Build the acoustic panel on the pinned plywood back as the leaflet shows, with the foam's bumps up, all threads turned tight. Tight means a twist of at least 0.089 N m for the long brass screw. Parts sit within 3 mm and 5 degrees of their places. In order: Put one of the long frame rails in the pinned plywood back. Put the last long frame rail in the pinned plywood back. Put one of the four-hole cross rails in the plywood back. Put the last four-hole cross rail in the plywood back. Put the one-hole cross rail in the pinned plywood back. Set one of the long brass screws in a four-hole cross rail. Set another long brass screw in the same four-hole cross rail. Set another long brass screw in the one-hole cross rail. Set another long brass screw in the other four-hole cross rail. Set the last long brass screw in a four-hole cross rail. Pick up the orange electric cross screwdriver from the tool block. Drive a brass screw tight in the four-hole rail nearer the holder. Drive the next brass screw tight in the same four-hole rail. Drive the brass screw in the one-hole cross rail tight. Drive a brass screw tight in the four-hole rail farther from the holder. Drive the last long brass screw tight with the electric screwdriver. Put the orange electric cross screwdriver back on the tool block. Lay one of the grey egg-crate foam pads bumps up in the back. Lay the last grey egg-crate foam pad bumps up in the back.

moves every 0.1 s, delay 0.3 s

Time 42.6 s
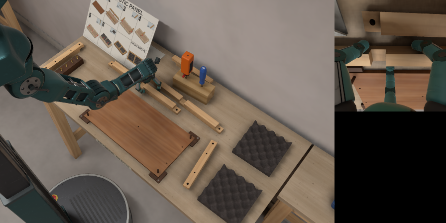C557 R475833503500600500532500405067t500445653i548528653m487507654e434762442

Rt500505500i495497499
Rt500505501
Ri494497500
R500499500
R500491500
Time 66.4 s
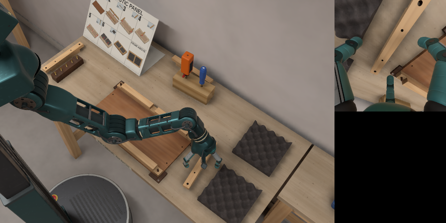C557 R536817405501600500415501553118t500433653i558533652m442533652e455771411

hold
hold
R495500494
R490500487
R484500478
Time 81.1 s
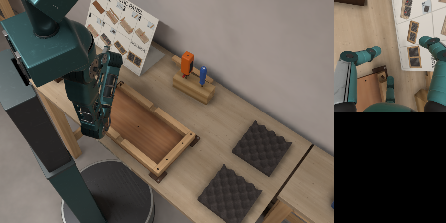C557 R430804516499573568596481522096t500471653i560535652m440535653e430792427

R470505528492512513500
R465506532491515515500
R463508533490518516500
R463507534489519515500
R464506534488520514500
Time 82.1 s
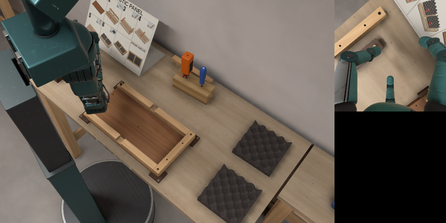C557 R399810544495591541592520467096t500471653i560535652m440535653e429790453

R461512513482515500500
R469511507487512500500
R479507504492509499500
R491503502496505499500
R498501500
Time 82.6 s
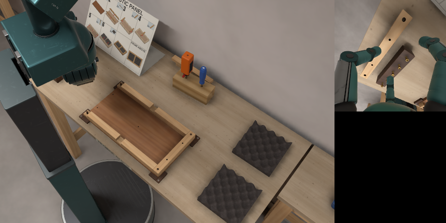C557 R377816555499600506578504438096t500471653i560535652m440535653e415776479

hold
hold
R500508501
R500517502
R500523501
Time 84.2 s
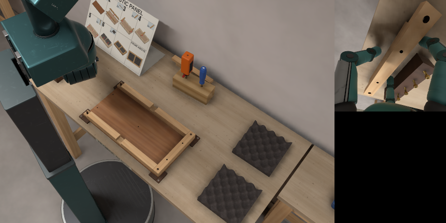C557 R373832557500600500574500433092t500472653i558534652m441534653e411772483

Rt500512497i496498499m505497499
Rt500516494i494497499m507496498
Rt500521491i492495498m508495498
Rt500525486i490494497m510494497
Rt500528482i488493497m512493497
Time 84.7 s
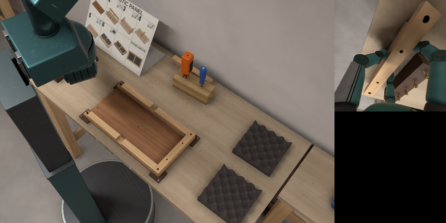C557 R373832557500600500574500433062t500485655i544526653m455526653e411772483

Rt500530481i486492498m515492498
hold
R500498500
R500490500
R500480499
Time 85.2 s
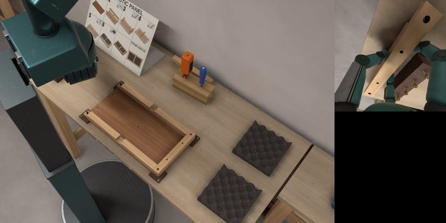C557 R373832557500600500574500433060t500488654i544525651m455526652e411772483

R502468498500499501500
R505461494
R517467481
R529479468
R535491461
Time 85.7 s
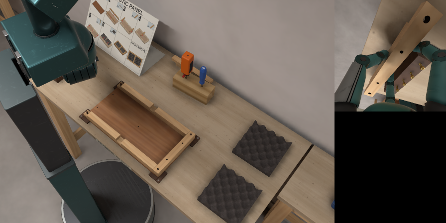C557 R374824556500600501575501433060t500488654i544525652m455526652e411772483

R538497460
R540501460500500500500
R541503462
R540505462500499500500
R539507461
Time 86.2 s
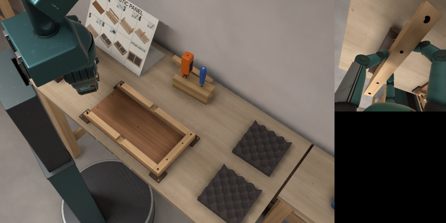C557 R388813540499600501575502433060t500488654i544525652m455526652e420782470

R538508459500499500500
R536509458500499500500
R535509458500499501500
R534509458
R532508458500500501500
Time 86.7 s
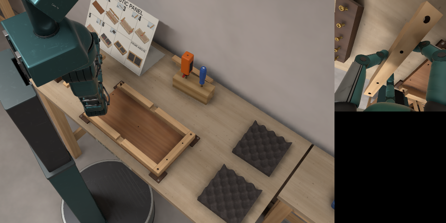C557 R410816519498600503575504434060t500488654i544525652m455526652e430791448

R530508461
R522508471499501500500
R514508481499501500500
R507505491
hold
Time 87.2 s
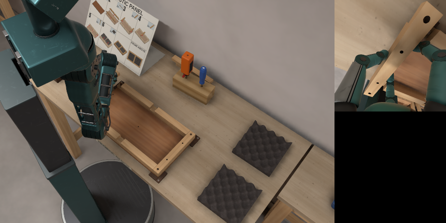C557 R426820499496600505576506435060t500488654i544525652m455526652e430792424

R500500500
hold
hold
R501503500
R501505500499500499500
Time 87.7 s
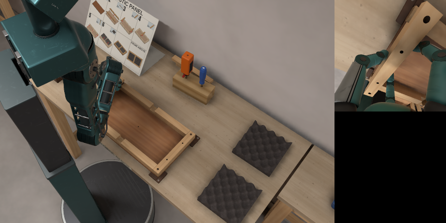C557 R431822491496600504575506434060t500488654i544525652m455526652e428792420

R500505500
R500503500
R500503500
R500503500
R500504499
R500504499
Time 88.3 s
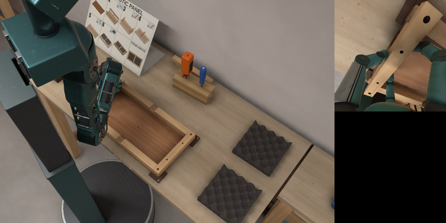C557 R431824491497600503575504434060t500488654i544525652m455526652e428792419

R500502500
hold
hold
hold
R500505500
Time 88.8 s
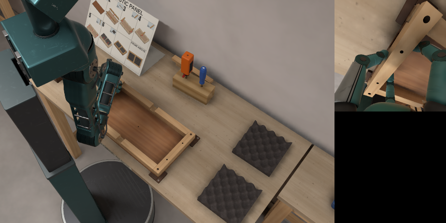C557 R431826491497600503575504434060t500488654i544525652m456526652e428792419

R500510500
R500507499
hold
hold
Rt500490498i511506500m489506500
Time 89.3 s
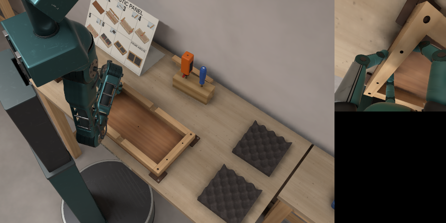C557 R431829491497600503575504434060t500488654i544525652m456526652e428791418

Ri516510499m483510499
Rt500490497i519511498m481511498
Rt500489498i510506499m491505499
R500500501t500488500i497498500m504498500
Rt500492501i489494501m509495501
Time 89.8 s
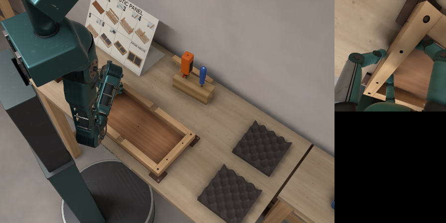C557 R431829491497600503575504434081t500480652i554531652m445532652e427791417

Rt500497502
Rt500501501
Rm502499501
Rt500502500
hold
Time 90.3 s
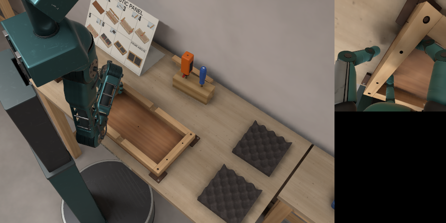C557 R431829491497600503575504434084t500468652i550529652m447531652e427791418

hold
R500491500
R501480500501500500500
R503467502503497499500
R506460503506493497500
R511466506511487494500
R515478508515481491500
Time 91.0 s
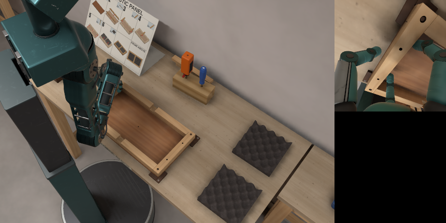C557 R432825491497600504575505434081t500471653i549528652m448530653e428792419

R517489509516479488500
R517495509516480487500
R517498509515480485500
R517500509514480484500
R517501509513480482500
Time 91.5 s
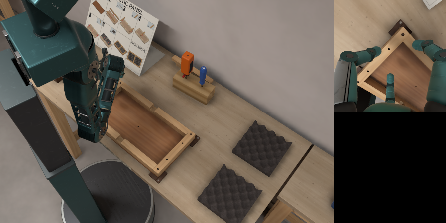C557 R438810495506596526591505458081t500471653i549528652m448530653e428792423

R516501508511480481500
R515501507509481480500
R515500507507481479500
R515499507505481478500
R514499506503482477500
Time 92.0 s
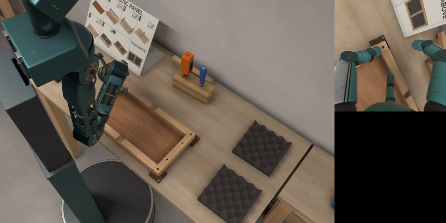C557 R448809501519582554598482494081t500471653i549528652m448530653e425791419

R513499506502483476500
R513499505500483476500
R512498504498483476500
R511498504497484475500
R512498504496485475500
